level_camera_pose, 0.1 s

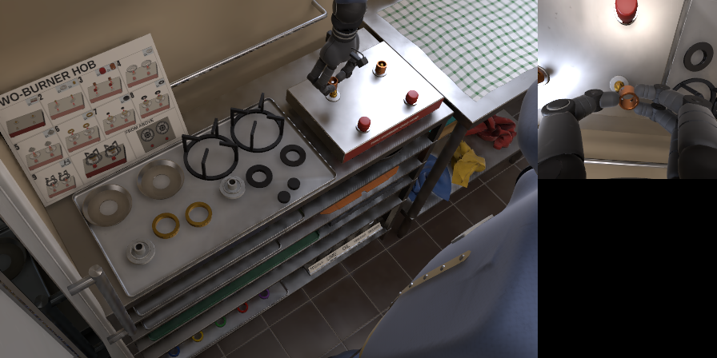R 221 1100 993, -1 100 -1, -79 -1 -61, 19, tips 0 -22 158, 15 19 160, -15 21 160. Base. Camera 1229, 4 85 53, 100 -4 0
R555775498499600499421499439019t500500500i500500500m500500500 B500500500

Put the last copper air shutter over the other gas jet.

R558777502500600500418500443005t500505498i500495498m500494497
